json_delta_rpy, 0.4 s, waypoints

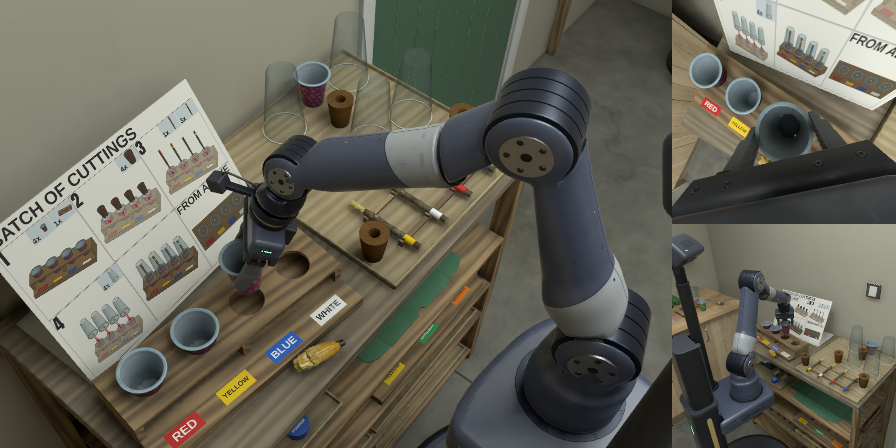R 522 241 167, 26 30 -92, 75 -66 0, 70. Base. Camera -55 625 1139, 43 -44 -79, -71 -71 1

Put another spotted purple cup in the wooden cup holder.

{"arm": {"position": {"x": -2.8, "y": 8.6, "z": -12.9}, "rotation": {"roll": 0.6, "pitch": 0.0, "yaw": 0.5}, "grip": 0.62}, "base": {"forward": 0.2, "left": -0.1, "turn_left": 0.0}}
